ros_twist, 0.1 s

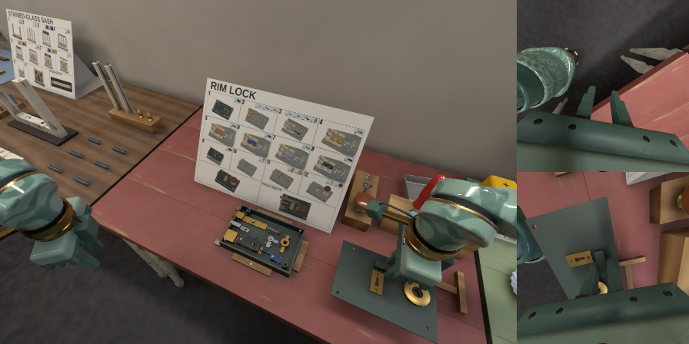R 334 -262 92, 1 0 -100, 91 -42 1, 16. L 363 333 95, 1 0 -100, 97 24 1, 28. Base. Head 0 48. Camera 164 0 565, 67 0 -74, 0 -100 0

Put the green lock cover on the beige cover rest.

right_twist: {linear: {x: -0.107, y: -0.193, z: -0.025}, angular: {x: 0.00, y: 0.00, z: 0.00}}
right_gripper: {position: 0.000}
left_twist: {linear: {x: 0.000, y: 0.000, z: 0.000}, angular: {x: 0.00, y: 0.00, z: 0.00}}
left_gripper: {position: 0.028}
cmd_vel: {linear: {x: 0.000, y: 0.000}, angular: {z: 0.00}}
head: {pan: 0.00, tilt: 0.00}
